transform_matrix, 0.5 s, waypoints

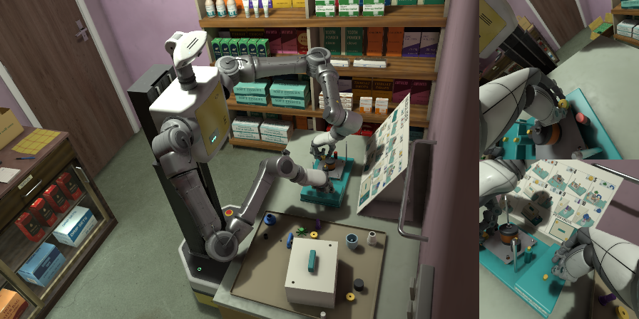R 537 -37 63, 3 30 -95, 98 20 10, 6, tips 17 40 134, 26 61 136, 7 62 135, -11 44 71. L 503 154 49, 0 -1 -100, 100 2 0, 13, tips 16 -36 133, 26 -68 135, 6 -63 133, -11 -44 67. Base. Camera 832 -1061 1168, -39 65 -65, 91 37 -18
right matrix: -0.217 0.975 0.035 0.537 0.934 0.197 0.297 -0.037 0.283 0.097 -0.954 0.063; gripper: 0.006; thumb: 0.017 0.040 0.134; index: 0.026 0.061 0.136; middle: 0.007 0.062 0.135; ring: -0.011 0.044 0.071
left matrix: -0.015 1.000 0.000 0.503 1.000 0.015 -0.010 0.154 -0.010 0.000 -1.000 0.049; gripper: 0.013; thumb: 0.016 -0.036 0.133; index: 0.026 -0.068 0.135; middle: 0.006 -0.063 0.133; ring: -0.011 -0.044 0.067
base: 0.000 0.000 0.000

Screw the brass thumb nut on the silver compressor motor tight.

right matrix: -0.210 0.978 0.013 0.536 0.935 0.197 0.296 -0.037 0.287 0.074 -0.955 0.049; gripper: 0.014; index: 0.025 0.061 0.135; middle: 0.008 0.077 0.142
left matrix: 0.248 0.969 -0.005 0.503 0.969 -0.248 -0.003 0.154 -0.004 -0.004 -1.000 0.049; gripper: 0.014; thumb: 0.016 -0.035 0.133; index: 0.027 -0.068 0.135; middle: 0.006 -0.064 0.134
